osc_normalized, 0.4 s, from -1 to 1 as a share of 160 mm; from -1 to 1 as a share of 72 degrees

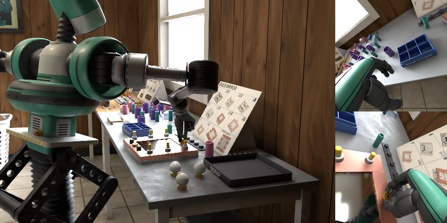R 528 -107 813, -1 -1 -100, 92 40 -1, 16, tips 16 30 124, 24 61 126, 7 59 125, -10 42 57, -22 41 51. L 440 358 915, 1 0 -100, -98 17 -1, 61, tips 15 -9 125, 24 -85 125, 6 -84 125, -10 -41 66, -21 -39 60. Base. Camera -628 -1107 1222, 72 67 -19, 68 -73 -1

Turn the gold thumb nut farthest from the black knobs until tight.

[0.002, -0.007, 0.006, 0.004, -0.009, -0.201, 0.98, 0.000, 0.000, 0.000, 0.000, 0.000, 0.000, -0.001, 0.000, 0.007, 0.001, 0.007, -0.007, 0.000, 0.000, 0.000, 0.000, 0.000, 0.000, 0.000, 0.000, 0.000, -0.27, 0.000, 0.000, 0.000, 0.000, 0.000, 0.000, 0.000, 0.000, 0.000, 0.000, 0.000, 0.000, 0.000, 0.000, 0.000, 0.000, 0.000, 0.000]
